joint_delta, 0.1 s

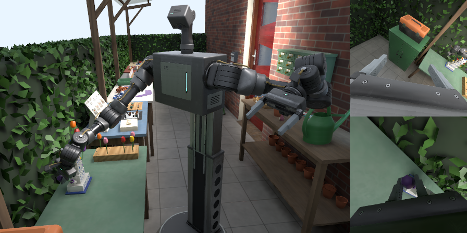R joints 43 12 -42 52 -18 -86 -152, 658 -307 193, 19 -52 -83, 21 -81 55, 30. L joints 110 136 -66 138 -65 27 -80, 251 524 618, 81 -23 -54, -21 -97 10, 110. Torso joints 931. Base. Camera 900 811 890, -64 -68 -35, -72 69 -2

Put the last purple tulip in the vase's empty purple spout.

R491509498504500508504470 B500500500
